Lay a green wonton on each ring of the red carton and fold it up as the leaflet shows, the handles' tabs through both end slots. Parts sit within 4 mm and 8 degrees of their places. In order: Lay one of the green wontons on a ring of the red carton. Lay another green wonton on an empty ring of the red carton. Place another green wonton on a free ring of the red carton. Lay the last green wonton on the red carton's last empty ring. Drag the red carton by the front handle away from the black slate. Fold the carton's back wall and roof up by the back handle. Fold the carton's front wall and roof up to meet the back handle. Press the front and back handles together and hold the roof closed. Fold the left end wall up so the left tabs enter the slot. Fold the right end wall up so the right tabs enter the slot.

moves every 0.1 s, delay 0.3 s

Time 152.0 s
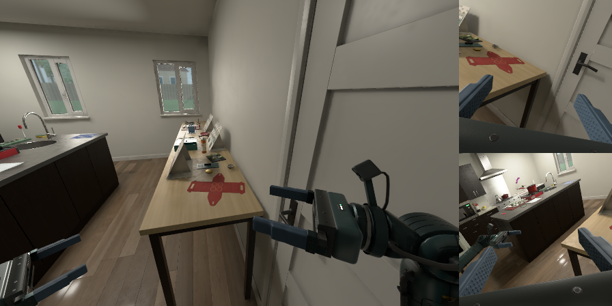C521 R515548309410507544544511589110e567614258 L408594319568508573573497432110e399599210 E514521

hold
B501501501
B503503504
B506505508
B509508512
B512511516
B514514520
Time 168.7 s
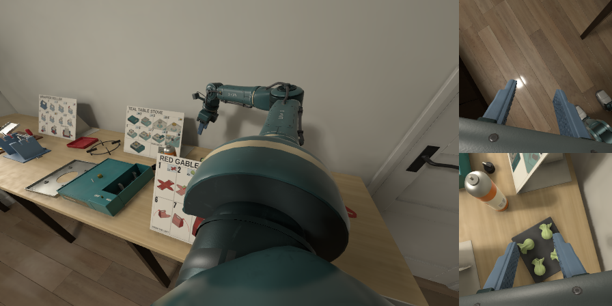C536 R466594423462590518532494595047e538535357 L379622199471592526588515545050e437584125 E426535

R504550509499500502500
R504549508
R503543506499500501500
R503534504
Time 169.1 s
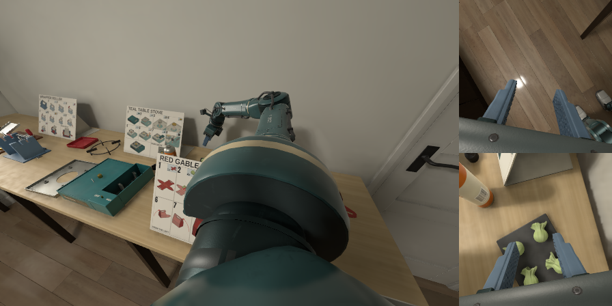C536 R469616428458590516532498595047e531541360 L379622200471592526588515545050e437584125 E426535

R502519502
hold
hold
hold
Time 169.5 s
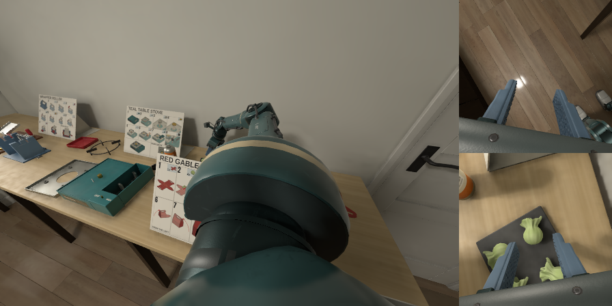C536 R470631430457589515532500595047e524548361 L379622199471592526588515545050e437584125 E426535

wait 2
R495509498
R490519497499500500497
R490524498
R494522501
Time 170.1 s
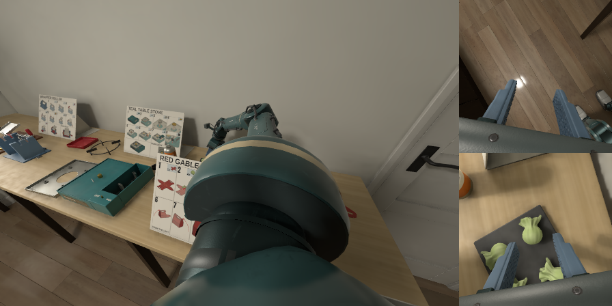C536 R470631430457589515532499595047e524549362 L379622200471592526588515545050e437584125 E426535

R496519501
R497514501
R498508501
hold
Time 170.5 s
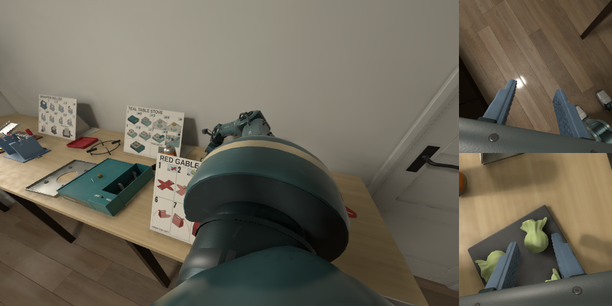C536 R466641430457589514532501595044e517557361 L379622199471592526588515545050e437584125 E426535

R500500500
R500500500500501500497
hold
R500500500500500500497
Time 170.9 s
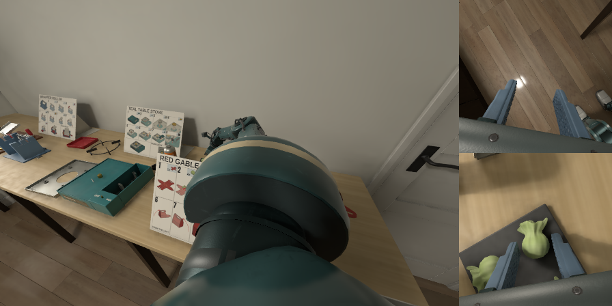C536 R465644430457589514532501595044e515559361 L379622199471592526588515545050e437584125 E426535

hold
R500500500500500500497
hold
R500500500500500500497
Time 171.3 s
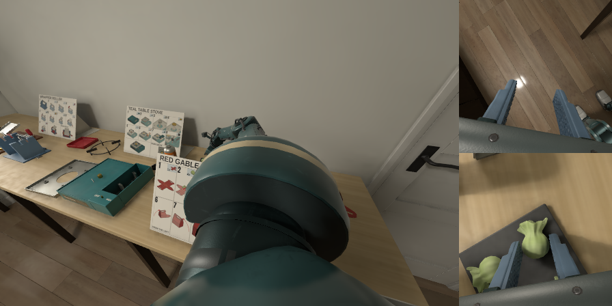C536 R465644430457589514533501595038e515558361 L379622199471592526588515545050e437584125 E426535

hold
hold
hold
R503483499500502500500
